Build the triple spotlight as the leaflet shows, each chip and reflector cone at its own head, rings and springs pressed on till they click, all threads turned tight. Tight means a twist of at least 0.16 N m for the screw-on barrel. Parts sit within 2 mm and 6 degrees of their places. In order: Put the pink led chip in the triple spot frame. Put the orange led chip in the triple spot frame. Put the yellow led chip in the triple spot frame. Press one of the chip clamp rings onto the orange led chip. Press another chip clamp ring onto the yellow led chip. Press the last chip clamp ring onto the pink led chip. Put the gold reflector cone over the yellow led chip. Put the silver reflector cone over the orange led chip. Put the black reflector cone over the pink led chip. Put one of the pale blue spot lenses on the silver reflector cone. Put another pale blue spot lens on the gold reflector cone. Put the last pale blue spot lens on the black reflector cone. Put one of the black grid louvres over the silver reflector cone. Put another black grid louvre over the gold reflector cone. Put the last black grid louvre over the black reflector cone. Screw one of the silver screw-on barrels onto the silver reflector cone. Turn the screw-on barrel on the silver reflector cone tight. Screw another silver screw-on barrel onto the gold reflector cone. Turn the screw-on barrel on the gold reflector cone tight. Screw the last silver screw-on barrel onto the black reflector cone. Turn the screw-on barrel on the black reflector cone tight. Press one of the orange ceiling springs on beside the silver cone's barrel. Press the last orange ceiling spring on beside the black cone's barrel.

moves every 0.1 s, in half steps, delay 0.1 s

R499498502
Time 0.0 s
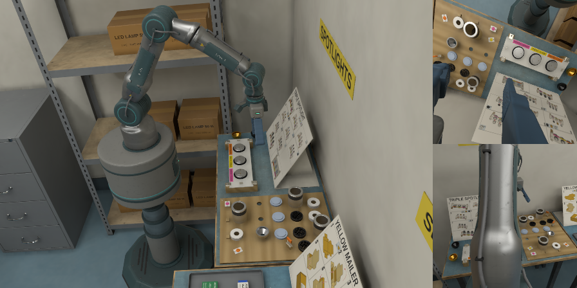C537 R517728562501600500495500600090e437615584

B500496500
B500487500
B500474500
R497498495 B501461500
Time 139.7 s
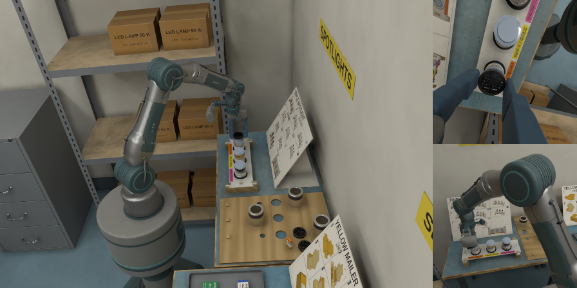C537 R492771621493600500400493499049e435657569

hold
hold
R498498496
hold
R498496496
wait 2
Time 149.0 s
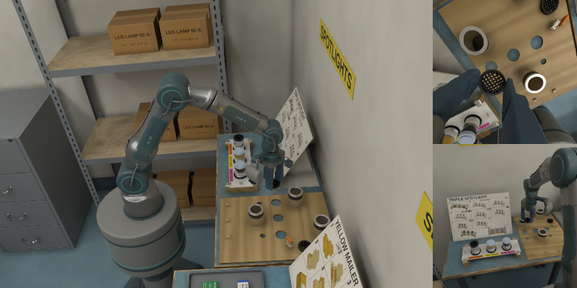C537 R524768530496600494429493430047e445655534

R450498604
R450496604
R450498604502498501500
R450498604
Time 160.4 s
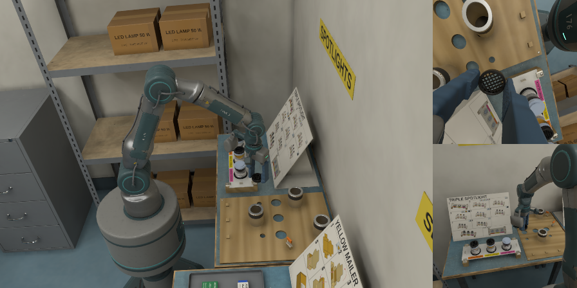C537 R509769549494600503422494562048e435650538

R446498596
R450498591503498500500
R455502582
R465506559
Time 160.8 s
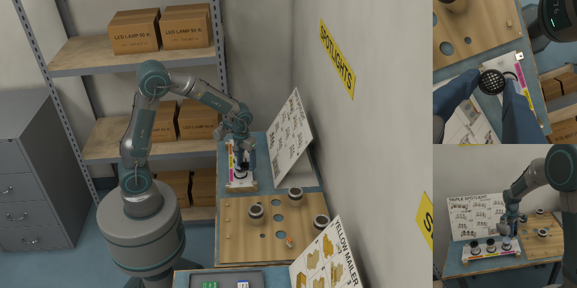C537 R498769568494600503421494561048e428648544

R479508539
R489506520
hold
hold
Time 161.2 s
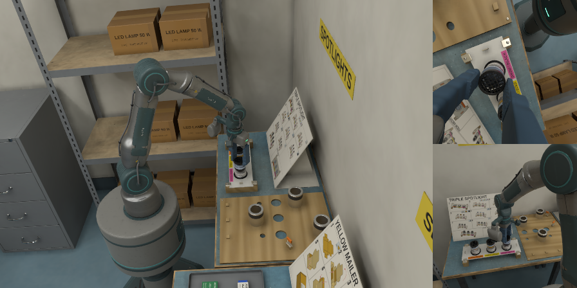C537 R493771578494600504421493561048e427648547

hold
hold
hold
R499498494
hold
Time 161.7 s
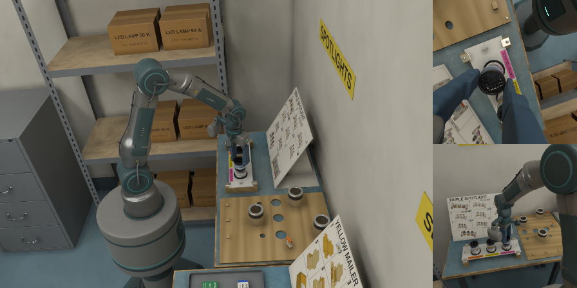C537 R493771578494600505421493561048e427648547

hold
hold
R498500499
R498502499500502500500
R498506499500504500500
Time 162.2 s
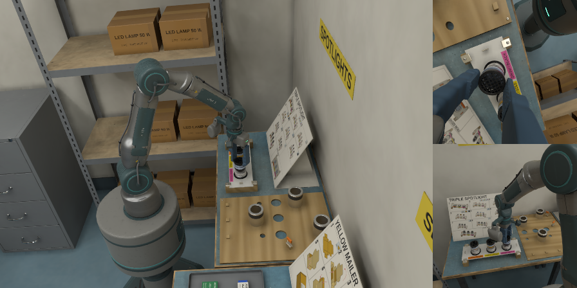C537 R493771577494600504421493561048e427648547

R498508499
R498508499
R498506499
R498504499
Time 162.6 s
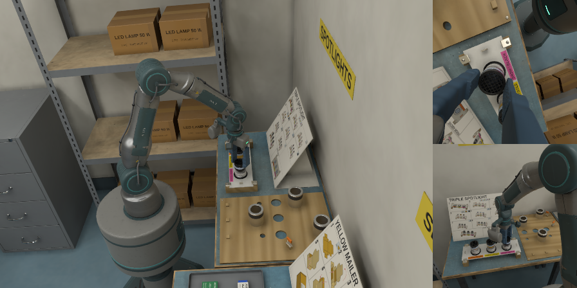C537 R493773577494600505422493562048e429648548

R498502499500500500510
R497500500500500500509
hold
hold
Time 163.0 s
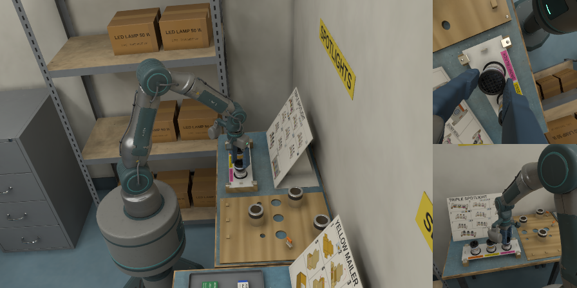C537 R493774578494600504422493562056e429648548

hold
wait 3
R497482497
R497466495
R499460479500496500500
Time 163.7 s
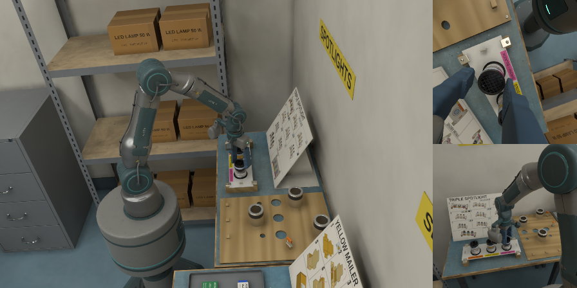C537 R493773578494600504422493562057e428648548

R504468454500492500511
R510478426500486497500
R511488406500478497500
R510494398497472497500
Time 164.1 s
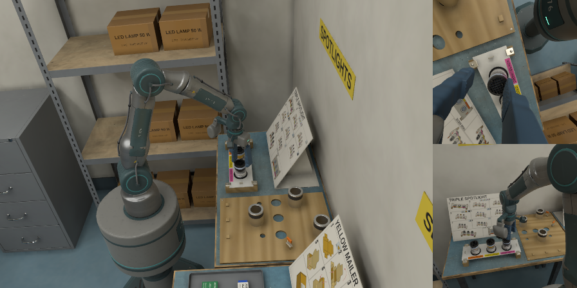C537 R494767569495600504419493558062e424646543

R513496395497468497500
R513498395498466496500
R513500395497464495500
R511498396497464495500
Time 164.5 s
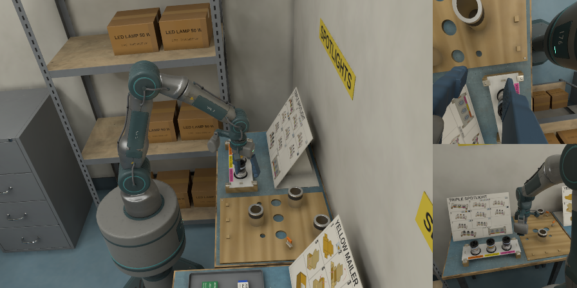C537 R497766548496600503408495539068e423645537

R511498396495466496500
R513502395497468497500
R513510398498470496500
R513526410498476496500
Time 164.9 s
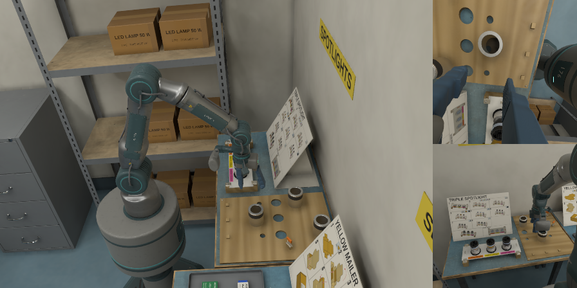C537 R499766526498600501401498515068e424646531

R509538428497482497500
R505542455497490497500
R501536480
R498520496
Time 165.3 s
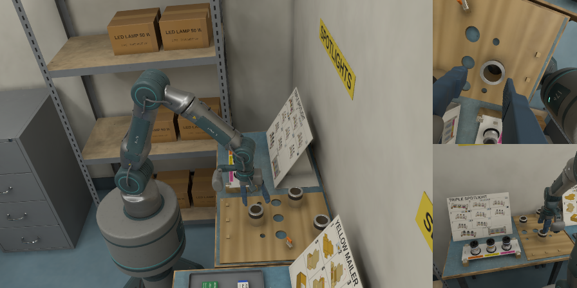C537 R502773511500600501400500502068e430648526

hold
hold
hold
hold
R497498503
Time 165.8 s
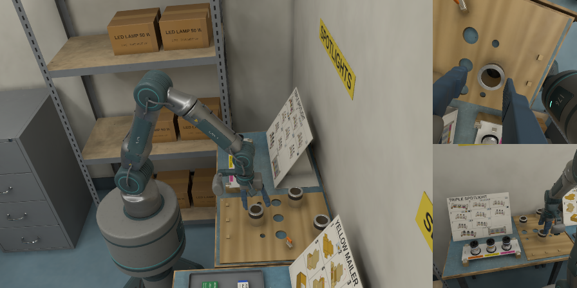C537 R502776510501600500400501502068e432649525

R499498504
hold
hold
hold
R497514500
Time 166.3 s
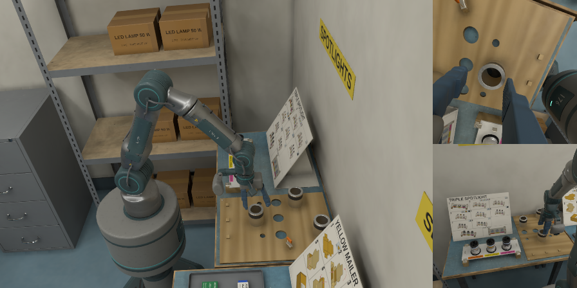C537 R502776511501600500400501502068e432649526

R497530500
R497542500
R499540502
R499532502
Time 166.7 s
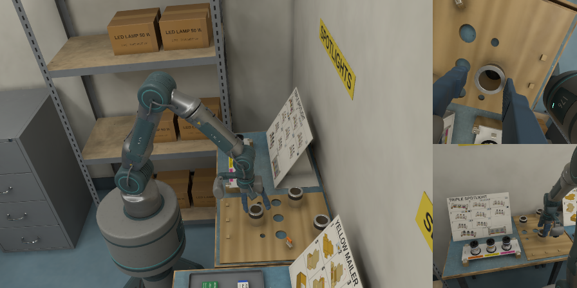C537 R502782511500600500400500502068e435650525

R502520501500500500500
hold
hold
R499498502
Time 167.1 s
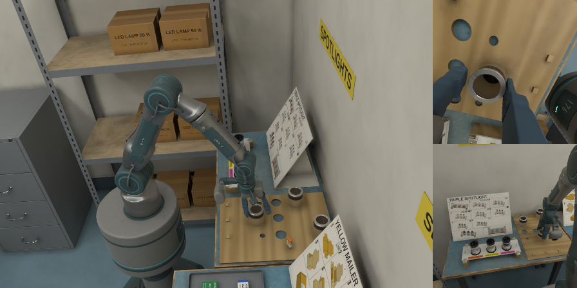C537 R502787511500600500400500502068e439652524

R499498502500500500483
hold
hold
R497498500
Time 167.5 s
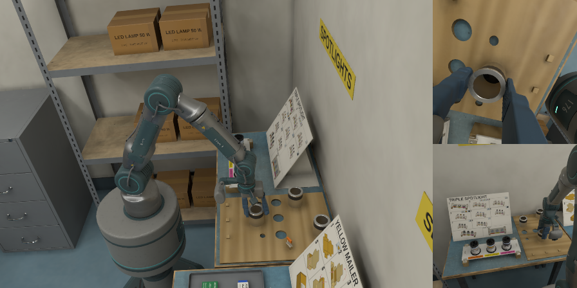C537 R502787511500600500400500502060e439652524

hold
hold
hold
hold
R499474502500498500500
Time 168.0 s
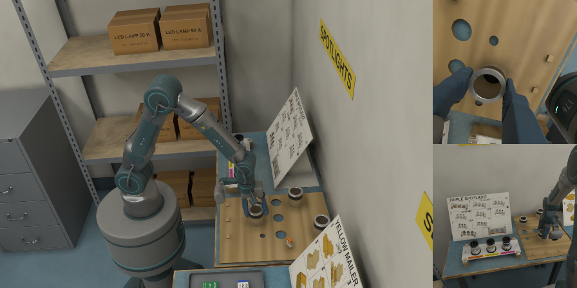C537 R502787511500600500400500502059e439652524

R499448502500494500500
R499418507500484500500
R497402516500474500500
R498396534500464500500
